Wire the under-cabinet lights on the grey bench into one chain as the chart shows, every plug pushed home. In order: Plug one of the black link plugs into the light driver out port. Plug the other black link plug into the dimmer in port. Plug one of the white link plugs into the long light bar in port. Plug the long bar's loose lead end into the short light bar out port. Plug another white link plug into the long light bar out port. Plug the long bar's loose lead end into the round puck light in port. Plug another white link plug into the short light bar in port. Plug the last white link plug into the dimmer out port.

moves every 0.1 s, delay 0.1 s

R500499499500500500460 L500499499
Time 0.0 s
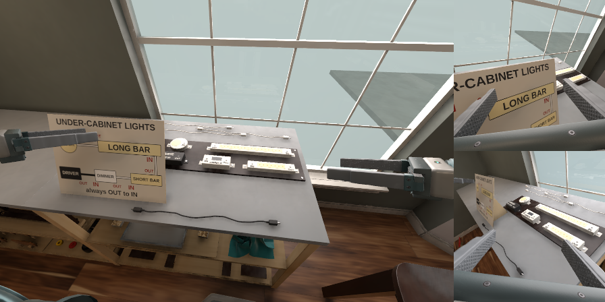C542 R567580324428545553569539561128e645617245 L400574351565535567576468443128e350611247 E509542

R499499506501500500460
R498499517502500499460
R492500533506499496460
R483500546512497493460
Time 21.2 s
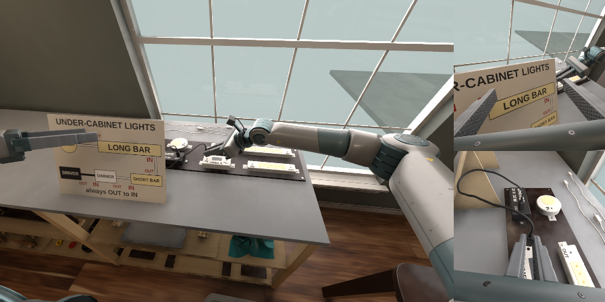C542 R478622382427561529538501593013e602571323 L401575351566535567576468443128e351611246 E509542

R502512500e499508499
R501511499
R500511499
R500511499
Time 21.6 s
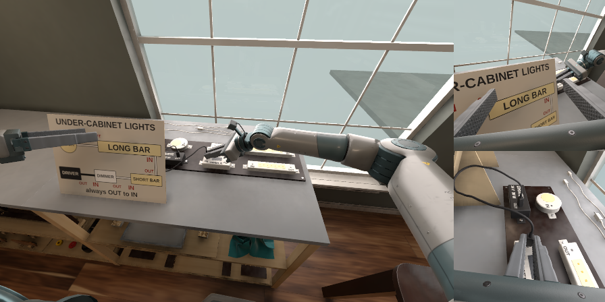C542 R478627383425559530538500593013e602575322 L401575351566535567576468443128e351611246 E509542

R501512499
R501514499
R501516499
R501515499
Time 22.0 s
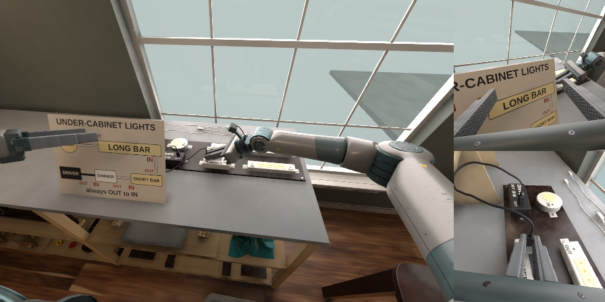C542 R478629383425558531538499593013e602577322 L401574351566535567576468443128e351612247 E509542

hold
hold
R501506499
R500501499
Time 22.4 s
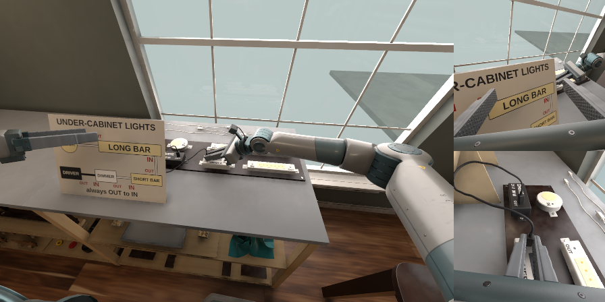C542 R478629383424558531538500593013e602577322 L401575351566535567576468443128e351612247 E509542

R500499499
R500498499
hold
R501497499
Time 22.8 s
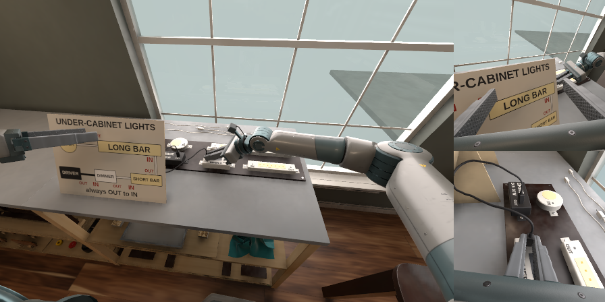C542 R478629383426560530538500593013e602576322 L401575351566535567576468443128e351611247 E509542

hold
hold
R501497499500500500513
hold
hold
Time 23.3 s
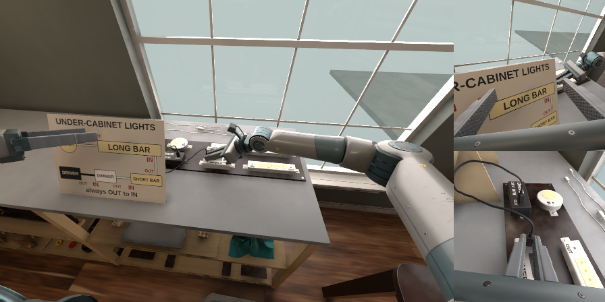C542 R478629383426560530538500593025e602576322 L401574351566535567576468443128e351611246 E509542

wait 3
R501499498
R503497497
R506495496
R513489494
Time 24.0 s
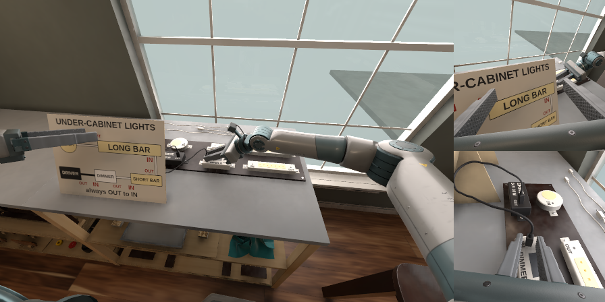C542 R478628382426560530538500593026e602575322 L401575351566535567576468443128e351611246 E509542

R521482490
R535474485499500499500e533480487
R548469479498500498500e542472482
R561468473496499495500
